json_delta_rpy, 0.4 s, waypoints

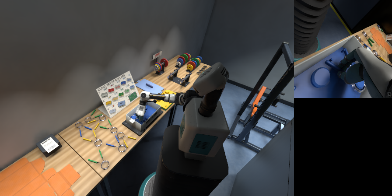R 336 -380 49, 0 4 -100, 11 99 4, 4, tips 15 35 124, 23 54 126, 5 54 125, -10 43 56, -22 41 51. Base. Camera 212 527 1099, 8 -75 -65, -99 -15 5

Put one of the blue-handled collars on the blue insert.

{"arm": {"position": {"x": -1.7, "y": 0.0, "z": -0.2}, "rotation": {"roll": -0.1, "pitch": 0.0, "yaw": 0.0}, "grip": 0.06, "thumb": {"thumb_x": -0.1, "thumb_y": -2.3, "thumb_z": 0.1}, "index": {"index_x": 0.0, "index_y": 2.1, "index_z": 0.0}, "middle": {"middle_x": 0.0, "middle_y": 2.1, "middle_z": 0.1}, "ring": {"ring_x": -0.1, "ring_y": 0.3, "ring_z": -0.2}, "little": {"little_x": 0.4, "little_y": 0.0, "little_z": 0.0}}, "base": {"forward": 0.1, "left": 0.1, "turn_left": 0.0}}
